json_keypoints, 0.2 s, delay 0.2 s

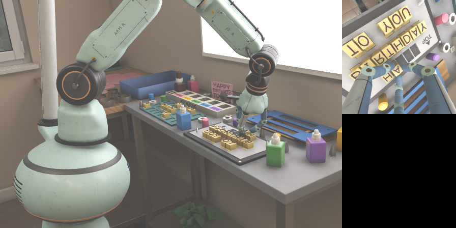R 415 -187 42, 2 38 -93, 90 40 19, 22, tips 0 -19 147, 14 8 144, -20 11 146. Base. Camera -303 -1029 471, 45 84 -31, 86 -50 -9
{"arm": {"points": [412.3, -232.7, 153.0, 395.8, -195.8, 38.0, 433.7, -178.7, 45.9], "thumb": [0.0, -19.5, 146.9], "index": [13.6, 7.7, 144.0], "middle": [-19.5, 10.9, 146.3]}, "base": [0.0, 0.0, 0.000]}

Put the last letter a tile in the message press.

{"arm": {"points": [403.8, -231.9, 151.3, 401.1, -191.7, 37.5, 424.7, -180.7, 44.0], "thumb": [0.0, -15.3, 145.4], "index": [13.4, 7.8, 144.1], "middle": [-14.5, 6.9, 143.3]}, "base": [-0.1, 0.1, 0.000]}
